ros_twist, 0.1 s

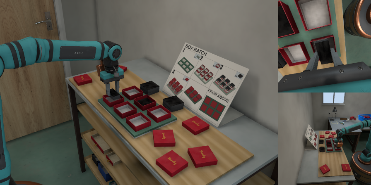R 633 241 85, -1 0 -100, -97 -23 1, 39. Camera 348 -932 780, 30 81 -50, 94 -34 0

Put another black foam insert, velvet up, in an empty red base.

twist: {linear: {x: 0.000, y: 0.001, z: -0.033}, angular: {x: 0.00, y: 0.00, z: 0.00}}
gripper: {position: 0.035}
